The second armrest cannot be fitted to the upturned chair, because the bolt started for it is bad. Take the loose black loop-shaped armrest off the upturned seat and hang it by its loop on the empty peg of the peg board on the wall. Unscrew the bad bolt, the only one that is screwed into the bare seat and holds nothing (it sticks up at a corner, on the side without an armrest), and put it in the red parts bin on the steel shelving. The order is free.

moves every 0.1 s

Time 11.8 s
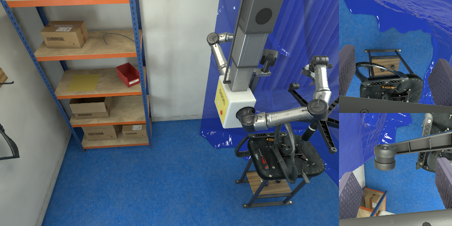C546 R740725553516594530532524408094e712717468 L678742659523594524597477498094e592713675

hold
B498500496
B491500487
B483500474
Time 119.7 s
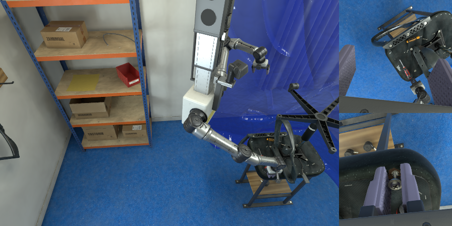C546 R691877449500600500402500483016e616797446 L677741597533594507579476443094e616713660

R499500499500445500500
R499500499500445501500
R499500499500445500507
R499500499500445500500
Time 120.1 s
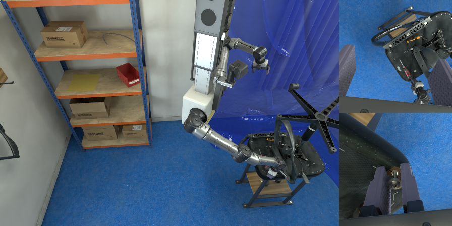C546 R691877449500600500438500422016e616797446 L677742597533594507579476443094e616713660

R500500499500445500506
R500500500500445500500
R500500500500445500500
R500500500500445500500
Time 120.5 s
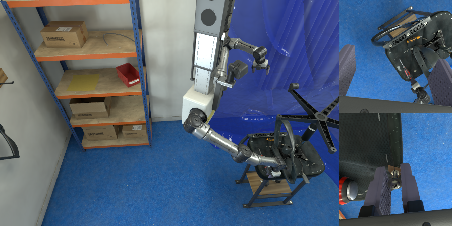C546 R691877449500600500516500401016e616797446 L677742597533594507579476443094e616713660

R500500501500445500500
R500500501500445500500
R500500501500445500500
R500500502500445500500
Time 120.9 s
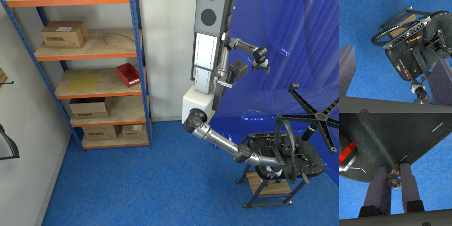C546 R691877449500600500584500446016e616797446 L677742597533594507579476443094e616713660

R499500502500445500500
R499500501500445500500
R498500500500445501500
R499500500500445501500
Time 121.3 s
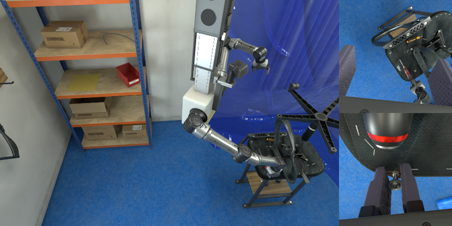C546 R691876449500600500593500536016e616796446 L677741597533594507579476443094e615713660

R499501500500445500500
R499501499500445500510
R499500499500445500508
R500500499500449500500
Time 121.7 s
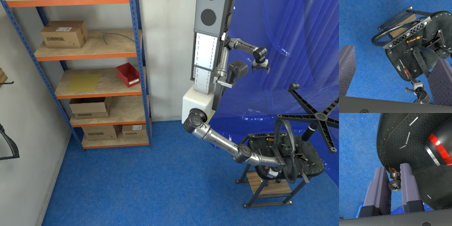C546 R691876449500600500537500593016e616796445 L677742597533594507579476443094e616713660

R500500500500468500500
hold
hold
hold
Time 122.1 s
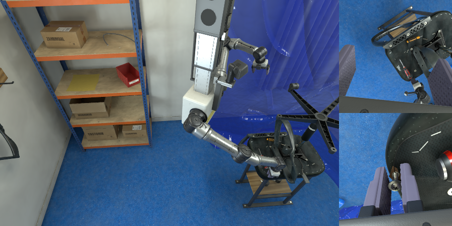C546 R691876449500600500509500600016e616796446 L677742597533594507579476443094e616713660

hold
hold
hold
R500500500500523500500
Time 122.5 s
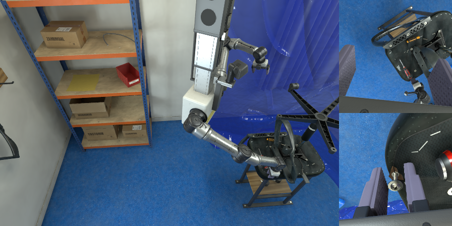C546 R691876449500600500514500599024e616796446 L677742597533594507579476443094e616713660

R500500500500546500500
R500500500500554500500
R500500500500554500500
R500500500500555500500
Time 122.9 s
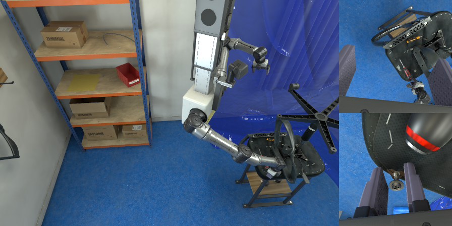C546 R691876449500600500581500559024e616796446 L677742597533594507579476443094e616713660

R500500500500555500500
R500500500500555500500
R500500500500555500500
R500500500500555500500
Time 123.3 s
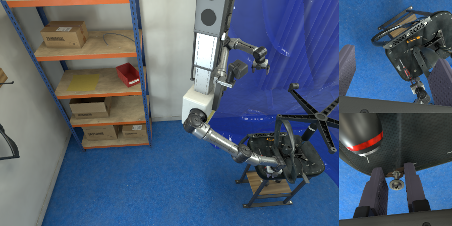C546 R691877449500600500598500479024e616797446 L677742597533594507579476443094e616713660

R500500500500555500500
R500500500500555500500
R500500500500555500500
R500500500500555500500
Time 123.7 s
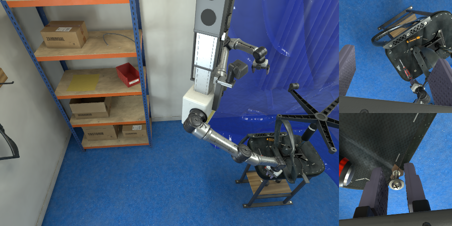C546 R691877449500600500550500414024e616797446 L677742597533594507579476443094e616713660

R500500500500555500500
R500500500500555500500
R500500500500555500500
R500500500500554500500
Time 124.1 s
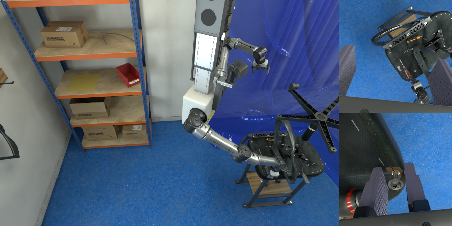C546 R691877449500600500470500405024e616797446 L677742597533594507579476443094e616713660

R500500499500554500500
R500500499500555500500
R500500500500555500500
R500500501500555500500
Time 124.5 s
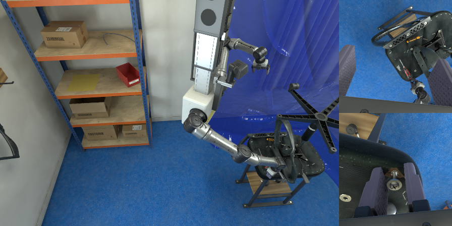C546 R691877449500600500414500448024e616797446 L677742597533594507579476443094e616713660

R500500500500555500500
R500500500500555500500
R500500500500555500500
R500500500500555500500
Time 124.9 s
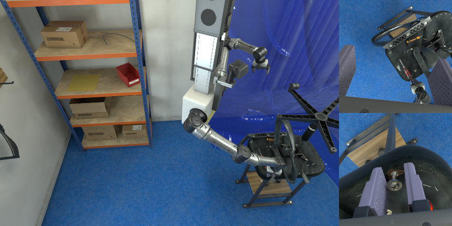C546 R691877449500600500408500538024e616798446 L677742597533594507579476443094e616713660

R500500500500554500489
R500500500500555500500
R499500500500547500500
R499500500500509500500
